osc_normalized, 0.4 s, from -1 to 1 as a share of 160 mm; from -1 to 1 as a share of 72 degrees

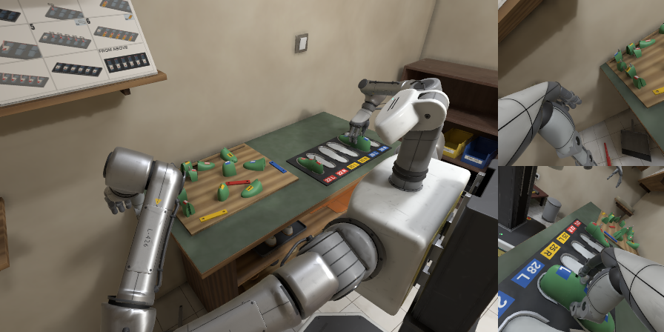R 466 -679 46, -1 0 -100, 15 99 0, 37, tips 14 24 134, 26 78 135, 7 77 135, -11 47 60. L 520 428 250, 0 0 -100, -100 0 0, 104, tips 9 10 133, 25 -112 135, 7 -113 135, -11 -113 131. Base. Camera -76 597 761, 60 -58 -56, -70 -71 -3

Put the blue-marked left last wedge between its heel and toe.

[-0.001, 0.002, 0.082, 0.000, 0.000, 0.000, 0.20, -0.003, -0.172, 0.044, 0.008, 0.097, 0.018, 0.008, 0.092, 0.025, 0.000, 0.000, 0.000, 0.001, -0.001, 0.000, 0.000, 0.000, 0.000, -1.00, 0.000, 0.000, 0.000, 0.000, 0.000, 0.000, 0.000, 0.000, 0.000, 0.000, 0.000, 0.000, 0.000, 0.000, 0.000]
